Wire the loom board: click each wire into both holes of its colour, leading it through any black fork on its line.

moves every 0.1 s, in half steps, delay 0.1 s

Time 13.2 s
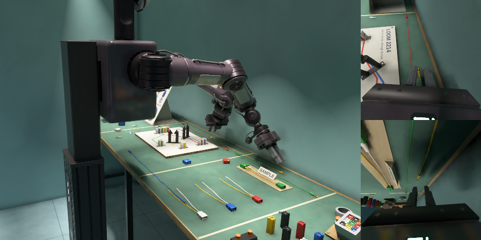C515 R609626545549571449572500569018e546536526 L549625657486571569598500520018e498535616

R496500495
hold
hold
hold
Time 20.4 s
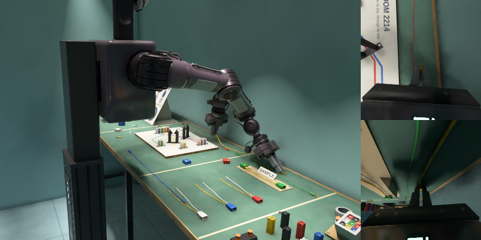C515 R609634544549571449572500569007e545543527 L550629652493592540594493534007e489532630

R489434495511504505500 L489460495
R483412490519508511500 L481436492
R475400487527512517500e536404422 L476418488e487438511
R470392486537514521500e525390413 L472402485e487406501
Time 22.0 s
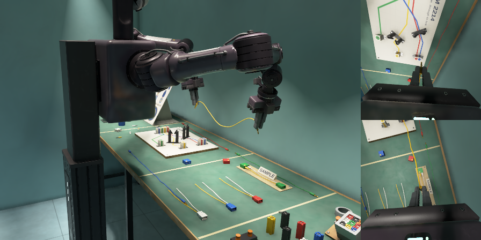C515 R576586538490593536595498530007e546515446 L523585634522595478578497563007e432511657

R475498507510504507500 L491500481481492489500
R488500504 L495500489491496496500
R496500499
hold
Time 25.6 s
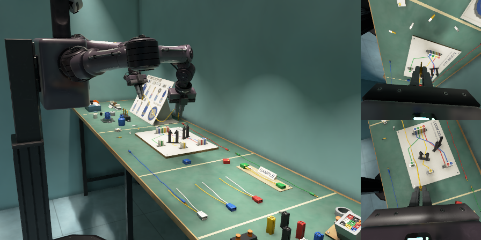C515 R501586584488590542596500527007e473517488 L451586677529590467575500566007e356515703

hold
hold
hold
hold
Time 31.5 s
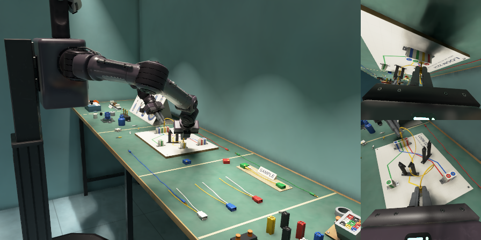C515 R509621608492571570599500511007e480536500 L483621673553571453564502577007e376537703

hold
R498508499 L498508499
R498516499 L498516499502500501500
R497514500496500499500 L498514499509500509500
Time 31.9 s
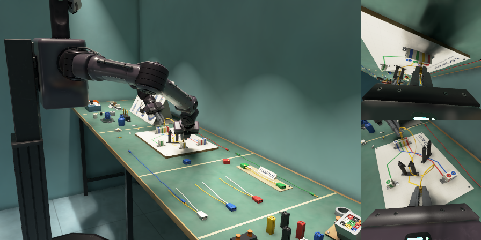C515 R509622608492571570599500511007e480536500 L483621673553570453564502577007e376537703

R498506499488500499500 L497510500515500518500
R498504499484500498500 L497506500517500522500
R498506499484500498500 L496508502515500520500
R498514499488500499500 L497514500511500512500
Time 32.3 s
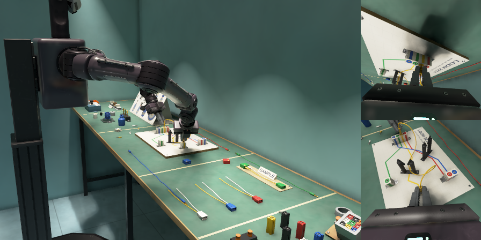C515 R509622608493577564599500511007e482535503 L483622673543581461564502577007e383534701

R498524499 L497524500
R498532499e504508515 L497534500
R498538499e508506520 L497542500
R498530499 L497538500
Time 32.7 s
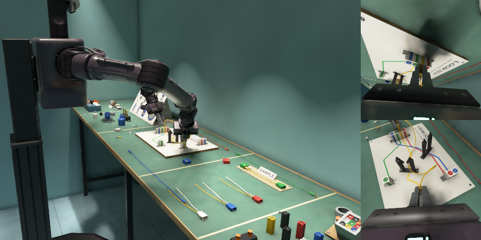C515 R509624608493577564599499512007e482535505 L482624673544582462564501577008e384534701

hold
hold
R497520498 L497518500
R497512498 L497512500
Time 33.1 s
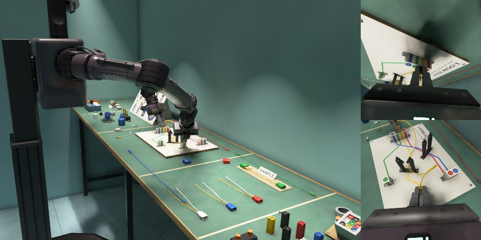C515 R509624608493577564599499512007e482535505 L482625673543582462564502577007e384535701

R497504498 L497504500
R497496498 L497496500
R498494499
hold
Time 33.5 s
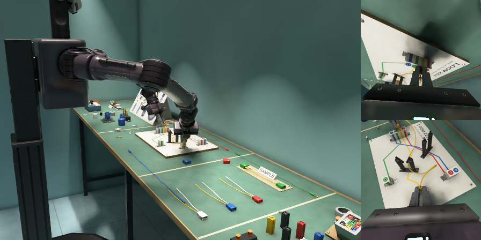C515 R509624608492578562599501512007e482534505 L482624673541583463564502577007e384534701

hold
R498496499 L498498499
R498498499500500500510 L498500499500500500510
R498498499500500500507 L498500499500500500507
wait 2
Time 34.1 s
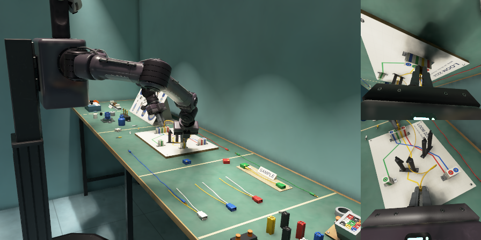C515 R509624608493578562599500511011e482534505 L482624673542583463564502577007e384534701

hold
hold
hold
hold
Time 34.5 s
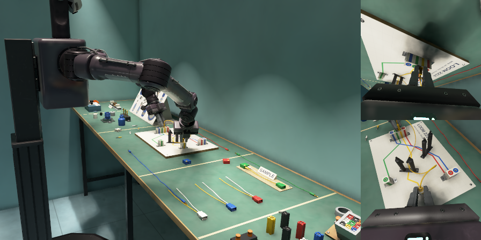C515 R509624608493578562599500511014e482534505 L483625673542583463564502577014e384534701

R498500496 L497500500
R499500492 L492500504
R499498484 L486498510
R499490484 L485490511
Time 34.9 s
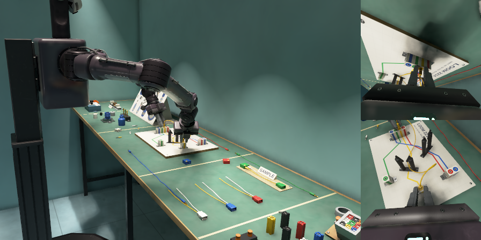C515 R509624606492578562599501511014e482534503 L481625674541583463564502577014e383534701

R500480486 L487478508
R501460478498500496500 L482458512504500501500e485474504
R499442470495500494500 L474440516509502501500e477464508
R500424461490498490500 L462424522515504503500e470452508
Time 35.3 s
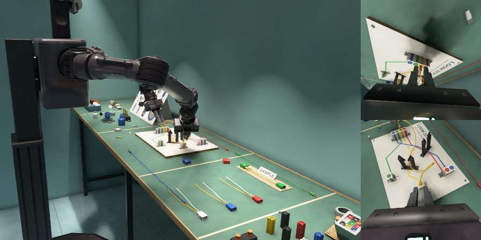C515 R510616601495580560599498511014e479530498 L478616677541584466564500576014e378529703

R498414457483494486510 L454414524521506505510
R499422460476492478500 L452420523528506505500
R498440462471492475500 L451440521534508507500
R500458466466492471500 L455458519540510509500
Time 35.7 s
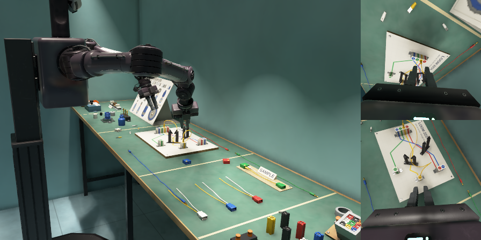C515 R510600592505589546597486517016e476521493 L467600682537591482568487572024e369518704

R500472468461490468500 L456470518545512512500
R499478470459488464500e515460545 L457478516548512512500
R497480469459488464500e513456548 L457478516549512510500e518464488
R499478470463490466500 L458478514546510511500e521464488
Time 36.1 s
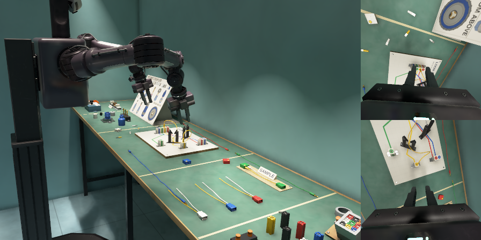C515 R510595585526594520589469532024e478513500 L458594686529595512576469558024e370511702

R498478474467492470500 L462478512540510509500e528470485
R498484482475494477500 L471484509531508507500
R498490489483496486500e505474535 L484490506521504505500
R497496493492498494500 L492496501
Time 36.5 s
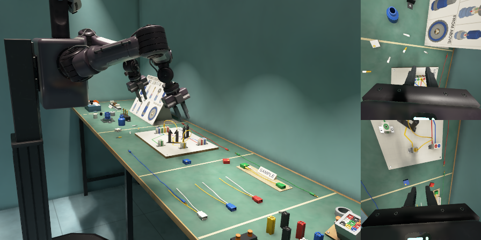C515 R510591581541591505582461542024e480508507 L452591688526591532580461545024e373507701

R498498496 L496498499
L497498498500500500500
R498498499
hold
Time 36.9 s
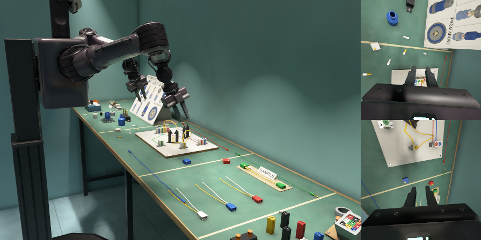C515 R510591581542591503581461544024e480505509 L452590688525590534581461544024e374506700

hold
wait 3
B500497502
B501487508
B502473515
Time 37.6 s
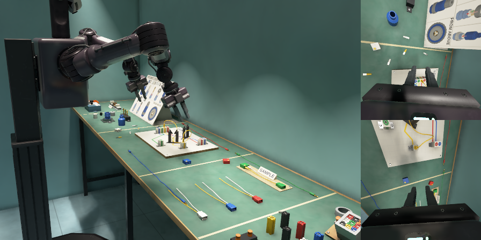C515 R510591581542591503581461544024e481505508 L451591688525591534580461545024e374506698

R505502494500500500500 B502460522
L506496489 B503451527
R502500491 B503446530
B504446530
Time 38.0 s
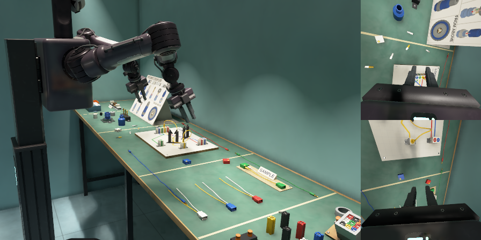C515 R520591575542591506577461550024e497506500 L453590678523590536577461550024e376506681

B503451528
B503459523
B502470517
B501483510
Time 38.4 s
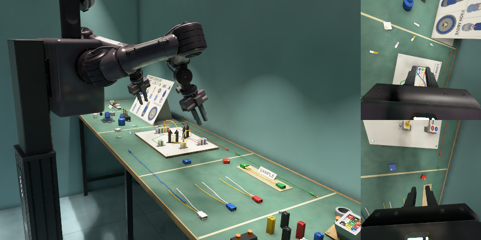C515 R531591569541591509573461556024e513505494 L456590667519590538573461556024e377506665

B502493505
B507491506
B514480514
B522467522
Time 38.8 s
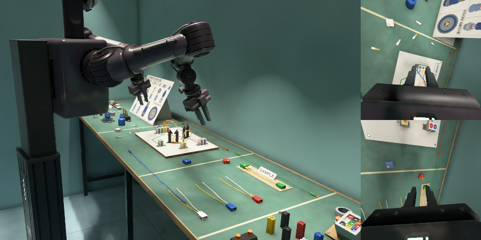C515 R533590571542590510571461558024e520505495 L456591666519590538571460558024e380506662

B528457527
B532452530
B532451532
B531454531
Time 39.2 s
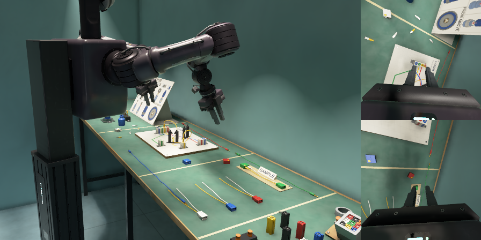C515 R554591575540591514567461563024e546506499 L469590663515590540566461564024e392506653

B528459528
B522468522
B515478515
B507489507
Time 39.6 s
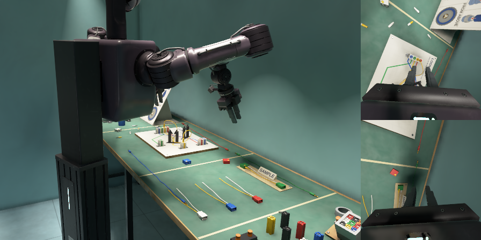C515 R570591582539591517561461569024e566505505 L478591663512591541561461569024e401506648

hold
hold
hold
hold
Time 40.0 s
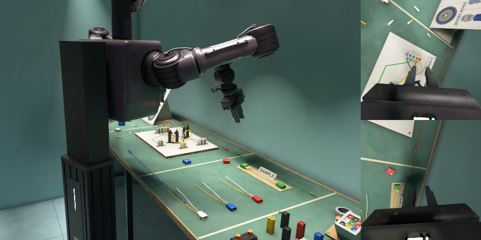C515 R570590582539590517561461569024e566505505 L477590663512590541560461569024e401506647

hold
hold
hold
hold
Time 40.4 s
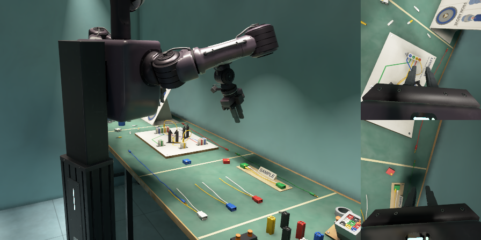C515 R571591582539591517561461569024e566505505 L479591663512591541560461569024e401506647

hold
R496504505496500498503 L505504511502504503500
R495512513492498496500 L515510529505510507500
R493524525487496495500e483482575 L530522554509518513500
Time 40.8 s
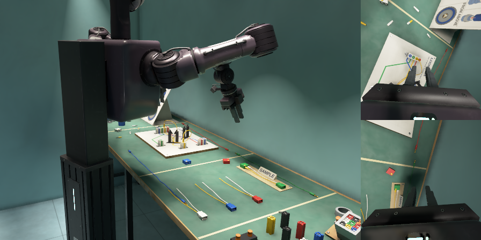C515 R570591583540590515560462570024e566505509 L479591665511590542563461567024e404506648

R489530534480496492500e473478601 L542530578512524518500
R488532540476496490500e463488615 L548534591515530521500
R486536539475496488500e451494619 L550536594518532522500
R486534539475496488500e445506613 L552534593518532522500
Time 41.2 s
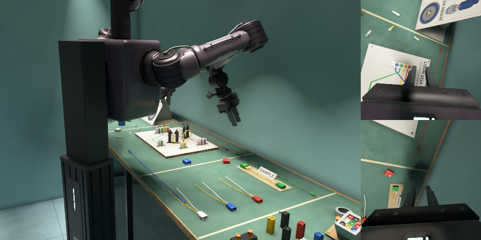C515 R568599591545589502556470577027e558501533 L489598683507587548579466550024e418508648

R486534539476494490500 L551532591518532522500e577542498
R486538539476494490500 L552534593518532522500e569562498
R487544538475496488500e421540603 L551542591519534524500e572564492
R489550534472496488500e412552597 L548550584520534525500e574570483
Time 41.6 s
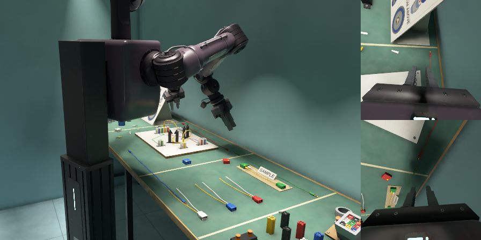C515 R565607600552584487551481584027e544508555 L501607704505582557594477526024e434519647

R490554531472494488500 L543556573520536525500e570580481
R491558523475494488500 L535560561519534524500e559580476
R494556519478494489500 L529556548519532521500e553580471
R496542512483496493500 L522542531514524517500e540566470
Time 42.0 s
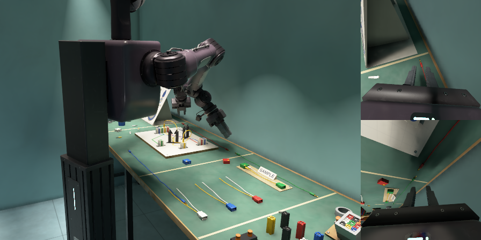C515 R564620607560575472546495588027e527525570 L510620720506574567600493498024e446535642

R496526505489496495500 L511526516508514509500
R499512498 L503512505
R501504497 L501502497503502501500
L498498494
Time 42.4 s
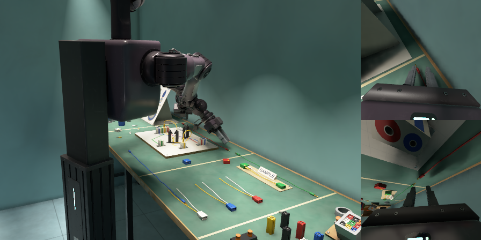C515 R563626609563571468544501590027e521532573 L512626724508571570599500489024e449540640

hold
hold
hold
hold
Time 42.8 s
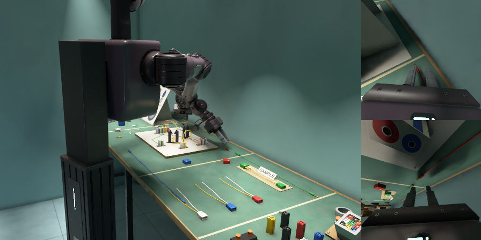C515 R563626609563571469544500590027e521532573 L512626724508571570599500489024e449540640

hold
R502496492 L498496494
hold
R501498494
hold
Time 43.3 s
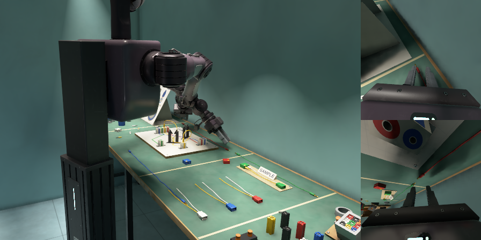C515 R563626609563571469544500590027e522531572 L512626724508571570599500489024e449540640

L497496495
hold
R501510497
R500524500 L499496496
R501532502
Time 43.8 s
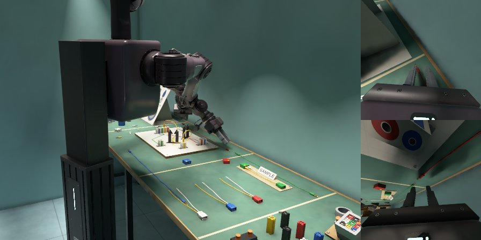C515 R563627609563571468544500590027e521535573 L512626724508571570599500489024e449540640

R501532502
R501528497502502499500
R499520496
R499510496500500500500
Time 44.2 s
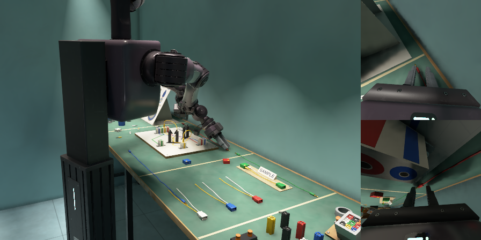C515 R564634610563571468545500589027e518543572 L512626724508571570599500489024e449540640

hold
hold
R498504494501500502473
hold
